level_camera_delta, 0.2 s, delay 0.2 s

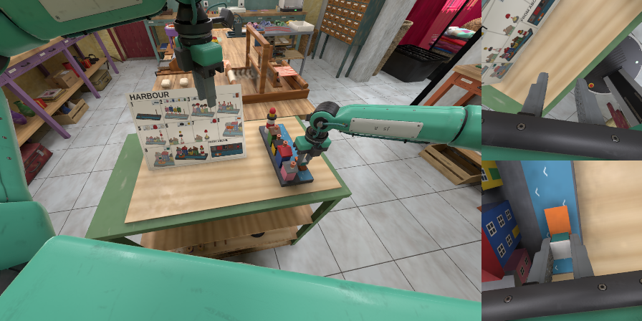R 247 490 409, -2 100 0, 98 2 17, 21. L -86 209 384, 0 100 1, 64 1 -77, 34. Base. Camera 555, 0 76 65, 100 0 0

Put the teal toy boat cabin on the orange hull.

R500495500501500500511 L500500500
